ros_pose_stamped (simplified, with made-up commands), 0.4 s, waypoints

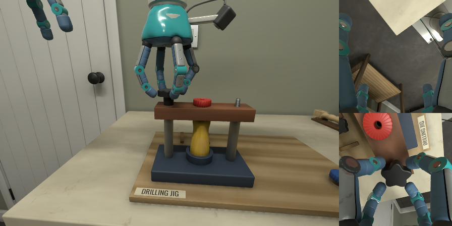R 448 -17 173, 0 -1 -100, -31 95 -1, 41, tips 0 -26 122, 26 0 122, 0 28 122, -28 0 123. L 407 196 270, 0 0 -100, 0 -100 0, 126, tips 0 73 123, 73 0 123, 0 -73 123, -73 0 123. Base. Camera 170 -5 216, 95 -5 -30, -5 -100 0
right_pose: {position: {x: 0.4479, y: -0.0166, z: 0.1733}, orientation: {x: -0.158, y: 0.987, z: -0.003, w: 0.002}}
right_gripper: {position: 0.0413}
right_thumb: {thumb_x: 0.0000, thumb_y: -0.0264, thumb_z: 0.1220}
right_index: {index_x: 0.0265, index_y: 0.0000, index_z: 0.1222}
right_middle: {middle_x: 0.0000, middle_y: 0.0282, middle_z: 0.1223}
right_ring: {ring_x: -0.0284, ring_y: 0.0000, ring_z: 0.1226}
left_pose: {position: {x: 0.4071, y: 0.1962, z: 0.2703}, orientation: {x: -1.000, y: 0.000, z: 0.001, w: 0.000}}
left_gripper: {position: 0.1261}
left_thumb: {thumb_x: 0.0000, thumb_y: 0.0727, thumb_z: 0.1231}
left_index: {index_x: 0.0728, index_y: 0.0000, index_z: 0.1231}
left_middle: {middle_x: 0.0000, middle_y: -0.0728, middle_z: 0.1231}
left_ring: {ring_x: -0.0728, ring_y: 0.0000, ring_z: 0.1231}
base: {forward: 0.0000, left: 0.0000, turn_left: 0.000}

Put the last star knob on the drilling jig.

right_pose: {position: {x: 0.4530, y: -0.0228, z: 0.2061}, orientation: {x: -0.233, y: 0.973, z: -0.003, w: 0.001}}
right_gripper: {position: 0.0538}
right_thumb: {thumb_x: 0.0000, thumb_y: -0.0342, thumb_z: 0.1229}
right_index: {index_x: 0.0341, index_y: 0.0000, index_z: 0.1225}
right_middle: {middle_x: 0.0000, middle_y: 0.0343, middle_z: 0.1226}
right_ring: {ring_x: -0.0343, ring_y: 0.0000, ring_z: 0.1228}
left_pose: {position: {x: 0.4070, y: 0.1961, z: 0.2705}, orientation: {x: -1.000, y: 0.000, z: 0.000, w: 0.000}}
base: {forward: -0.0003, left: 0.0000, turn_left: 0.000}
